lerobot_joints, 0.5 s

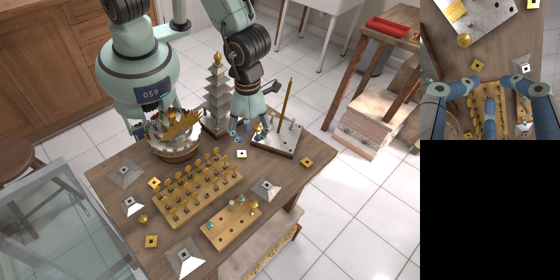R joints -12 29 103 -2 35 43, 495 116 127, 10 4 -99, 86 -50 7, 36, tips 0 -26 147, 22 13 147, -22 13 146. Torso joints 272. Base. Camera 856 -201 655, -57 31 -76, 51 86 -3
{"j1.pos": -12.4, "j2.pos": 28.8, "j3.pos": 102.7, "j4.pos": -1.6, "j5.pos": 34.6, "j6.pos": 43.2, "grip.pos": 25, "thumb_x.pos": 0.0, "thumb_y.pos": -25.9, "thumb_z.pos": 146.9, "index_x.pos": 22.5, "index_y.pos": 12.9, "index_z.pos": 146.6, "middle_x.pos": -22.4, "middle_y.pos": 12.8, "middle_z.pos": 146.4, "t1.pos": 272.3, "forward.pos": 0.0, "left.pos": 0.0, "turn_left.pos": 0.0}

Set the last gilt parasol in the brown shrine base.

{"j1.pos": -4.4, "j2.pos": 43.4, "j3.pos": 73.3, "j4.pos": 0.0, "j5.pos": 53.2, "j6.pos": 36.0, "grip.pos": 25, "thumb_x.pos": 0.0, "thumb_y.pos": -26.0, "thumb_z.pos": 146.5, "index_x.pos": 22.1, "index_y.pos": 13.0, "index_z.pos": 146.6, "middle_x.pos": -22.1, "middle_y.pos": 12.9, "middle_z.pos": 146.4, "t1.pos": 272.3, "forward.pos": 0.0, "left.pos": 0.0, "turn_left.pos": 0.0}
